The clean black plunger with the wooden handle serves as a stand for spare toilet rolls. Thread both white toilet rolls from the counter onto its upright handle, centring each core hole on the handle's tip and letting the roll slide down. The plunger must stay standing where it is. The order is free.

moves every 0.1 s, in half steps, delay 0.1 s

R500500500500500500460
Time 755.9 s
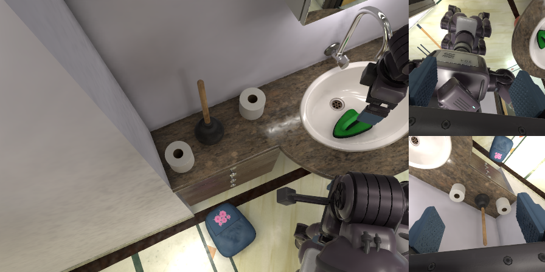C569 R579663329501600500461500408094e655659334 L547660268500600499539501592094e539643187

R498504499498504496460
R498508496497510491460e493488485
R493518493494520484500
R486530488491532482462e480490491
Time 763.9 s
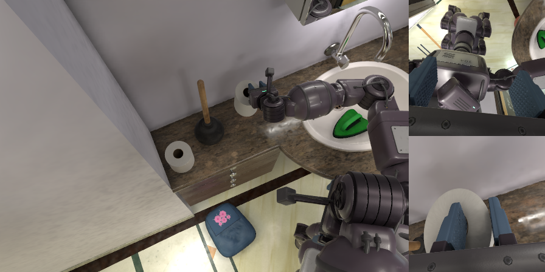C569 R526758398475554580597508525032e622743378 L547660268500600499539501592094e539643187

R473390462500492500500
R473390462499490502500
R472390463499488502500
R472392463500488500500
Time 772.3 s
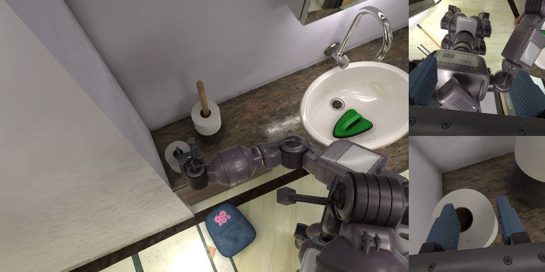C569 R458791350468554578594509532050e557768336 L547660267500600499539501592094e539643187

hold
hold
hold
hold
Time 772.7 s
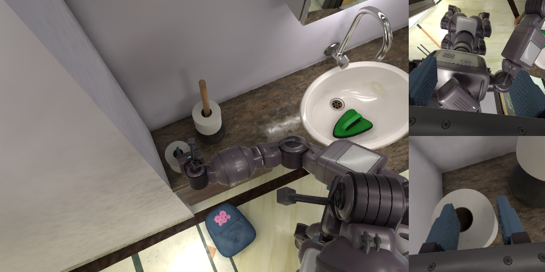C569 R458791350468554578594509532050e557768336 L547660267500600499539501592094e539643187

R496518517
R491536530
R493540527
R496528509
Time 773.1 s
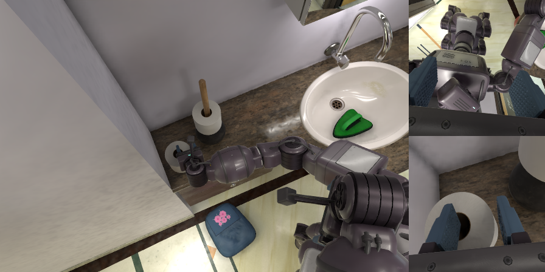C569 R457797355469555578594509532050e556769335 L547660268500600499539501592094e539643187

R499520502
R500518500500500500493
R500516500
R498510499
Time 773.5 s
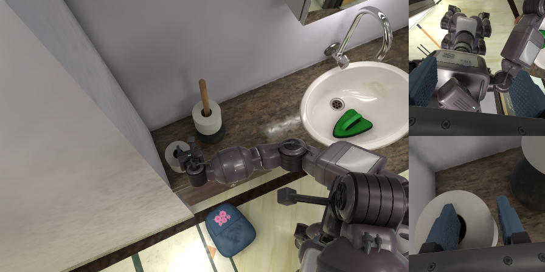C569 R457801355469555578594509532050e556771334 L547660268500600499539501592094e539643187

hold
hold
R500500500500500500493
hold
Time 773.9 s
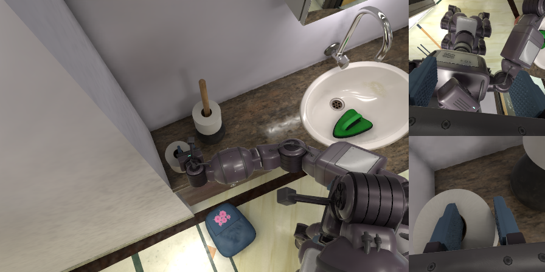C569 R457801355468554578594509532041e556771334 L547660267500600499539501592094e539643187

hold
hold
R500500500500500500493
hold
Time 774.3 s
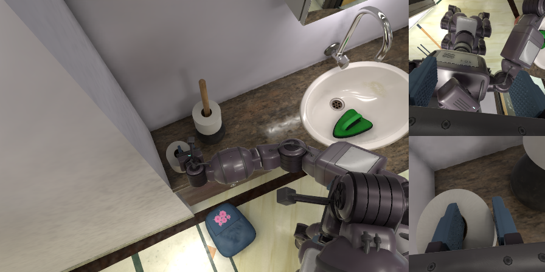C569 R457801355468554578594509532039e556771334 L547660268500600499539501592094e539643187

hold
R500490500501498498492
R502476501
R504456505502498501500
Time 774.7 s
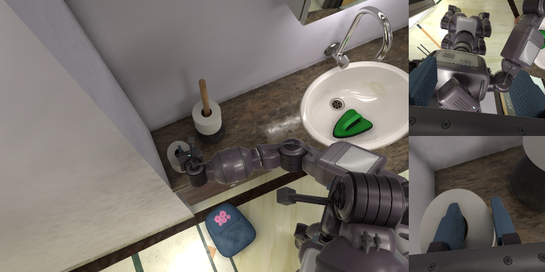C569 R457799355468554578594508533036e557770335 L547660268500600499539501592094e539643187

R504442508499498502500
R506424509499496502500
R506410509500494500492
R509398511500492500500
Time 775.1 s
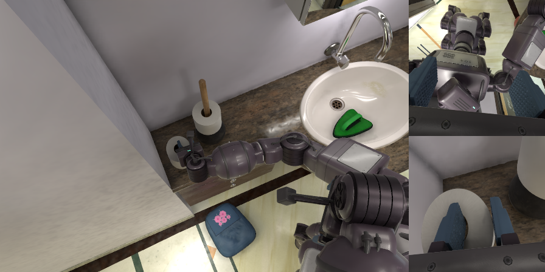C569 R458785356466554577593509536035e558765340 L547660268500600499539501592094e539643187

R510390514500492500500
R510388514500492500500
R509388511500490500500
R509388511500490500500
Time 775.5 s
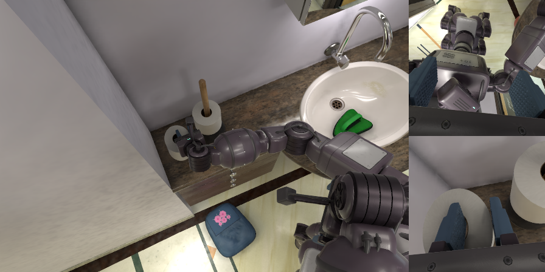C569 R460762359461555574591508542034e560756346 L547660267500600499539501592094e539643187

R511386512502490501500
R512388514499490502500
R514388512499490502500
R512388514500490500500
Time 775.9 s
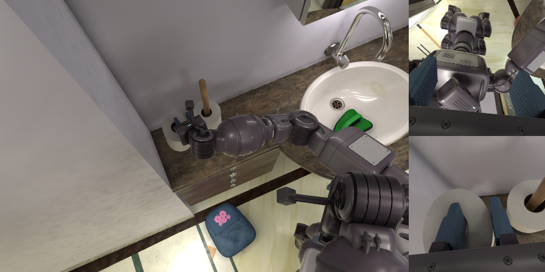C569 R462739361455555571587509548034e561745351 L547660268500600499539501592094e539643187

R514390512500490500500
R517390514500490500500
R519388515500490503500
R521390519500490503500
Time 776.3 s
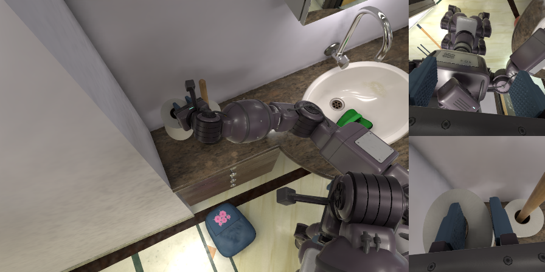C569 R466717364450554568583509554034e562733353 L547660268500600499539501592094e539643187

R524392522500490500500
R531396529500490500500
R538402536500490500500
R550424554500492500500
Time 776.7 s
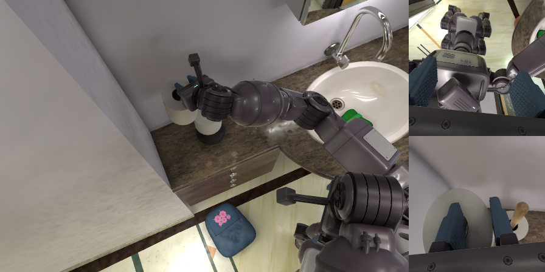C569 R472696370446554564579509560034e565722356 L547660267500600499539501592094e539643187

R558444567500492500500
R557470576499494502500
R552486573499496502500
R541498560500498500500
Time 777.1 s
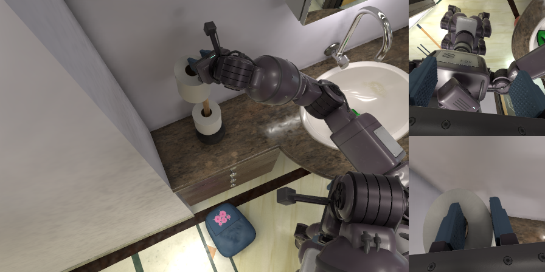C569 R483688384443555561576509564034e575719363 L547660268500600499539501592094e539643186

R529500542
R516502523
hold
hold
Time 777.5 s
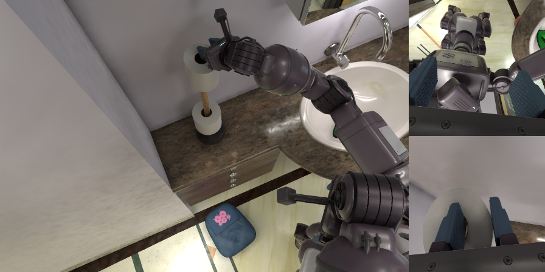C569 R487688390442554561576509564034e579720365 L547660268500600499539501592094e539643187

hold
R500498500
hold
R499506502
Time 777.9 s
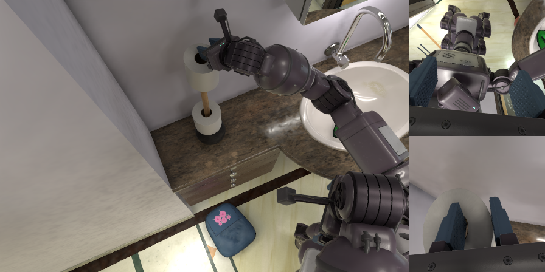C569 R487688390442554561576509564034e579720365 L547660268500600499539501592094e539643187

R499518504
R498532506
R499542504e509532508
R500556503e512542511
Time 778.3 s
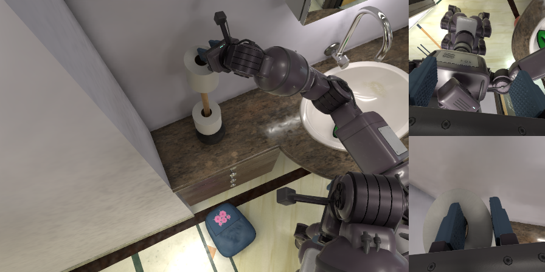C569 R486694391442554561576509564034e580723366 L547660268500600499539501592094e539643187

R502570501
R505574503
R505570503
R503564502
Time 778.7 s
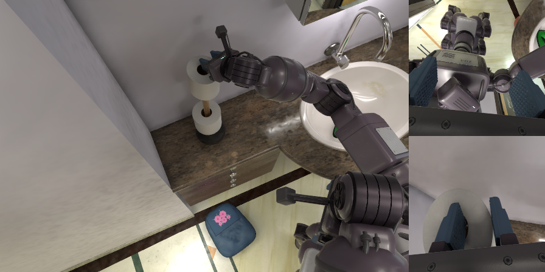C569 R487708391442554561576509564034e585733369 L547660268500600499539501592094e539643187

R500560500
R500558500
R502558501
R502560501
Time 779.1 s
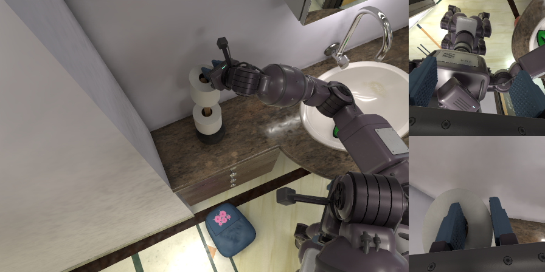C569 R487720391442554561576509564033e588739371 L547660267500600499539501592094e539643187

R502570501
R499576502
R499582504502500494500
R500570503502500497492
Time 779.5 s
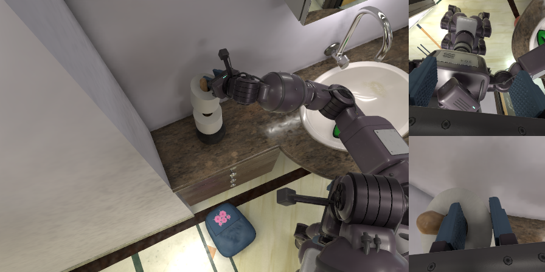C569 R487734391442554561576509564033e592746371 L547660268500600499539501592094e538643187

R502566501
R501558498
R502550501
R499540504501500496510
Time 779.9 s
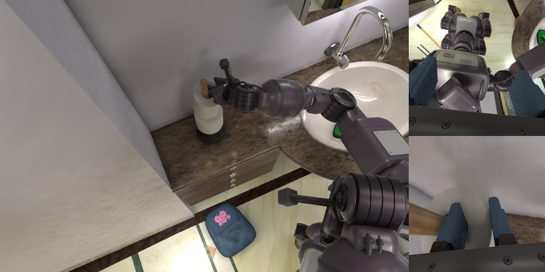C569 R487744391441554561576510564032e595751371 L547660267500600499539501592094e539643187

hold
hold
R502500501
hold
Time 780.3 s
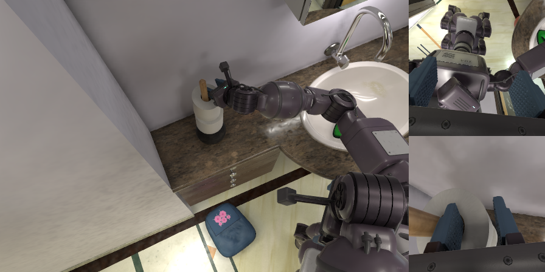C569 R488747391442554561576509564042e595752371 L547660268500600499539501592094e539643187

hold
R498498499
hold
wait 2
R503482502
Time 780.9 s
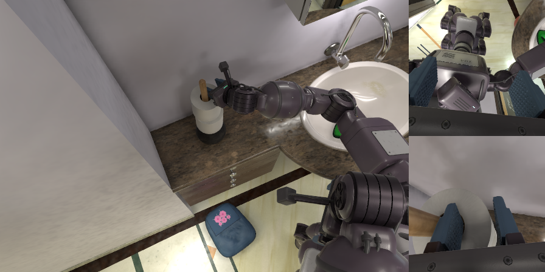C569 R487746391442555561576508564042e595752371 L547660267500600499539501592094e539643187

R509466504
R527456507e516486509
R548462504
R566464500
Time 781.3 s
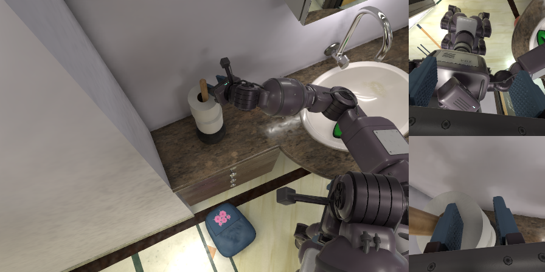C569 R491740392442554561576508565042e598749373 L547660267500600499539501592094e539643187

R573458493499500502540
R580450483499500502540
R583442475500500500540
R580444473500500500540
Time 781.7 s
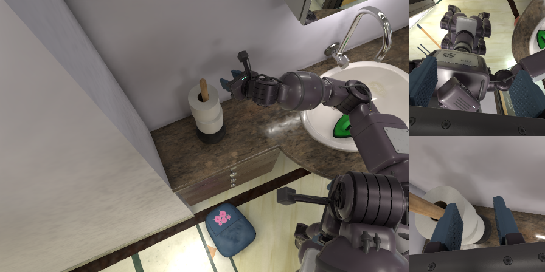C569 R506731390442554561576509565049e611743377 L547660267500600499539501592094e539643187

R572450477500500500538
R556460483
R541470487
R522484493
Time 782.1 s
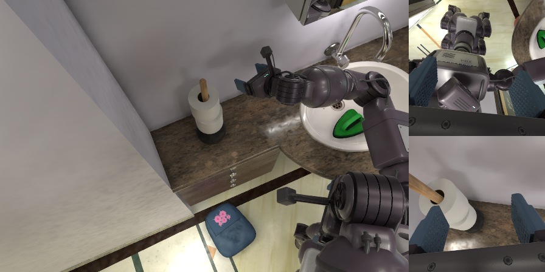C569 R520722385442554561576509565082e620737379 L547660267500600499539501592094e539643187

hold
hold
hold
hold
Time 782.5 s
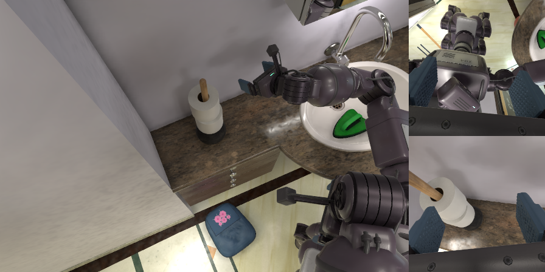C569 R522720385442554561576509565094e621737379 L547660268500600499539501592094e539643187

hold
hold
hold
hold
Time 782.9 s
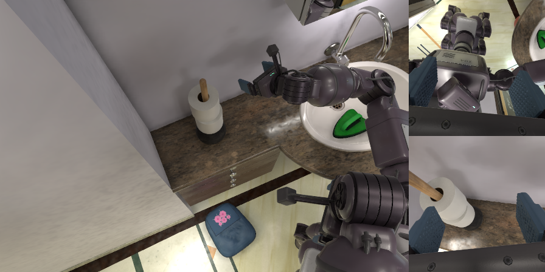C569 R522720385442554561576509565094e621737379 L547660268500600499539501592094e539643187

hold
hold
hold
hold
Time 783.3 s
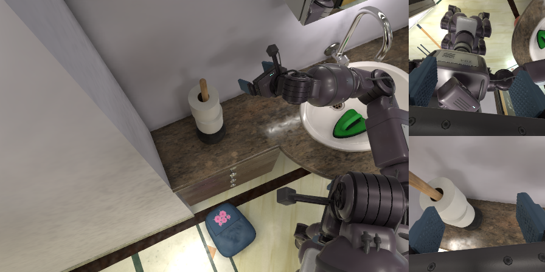C569 R522720385442554561576509565094e621737379 L547660267500600499539501592094e539643187

done
